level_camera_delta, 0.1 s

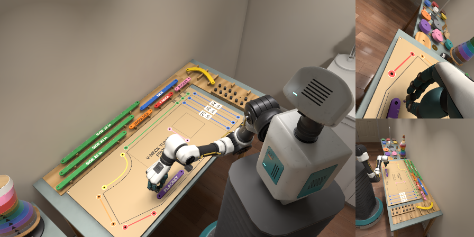R -80 1169 644, -3 100 -2, -76 -3 -65, 8, tips 15 35 124, 24 58 126, 6 58 125, -10 43 56, -22 42 51. Base. Camera 1248, 0 75 66, 100 0 0

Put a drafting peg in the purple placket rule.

R501504498500500500492t501507498i499494498m500497499r500500500l500500500
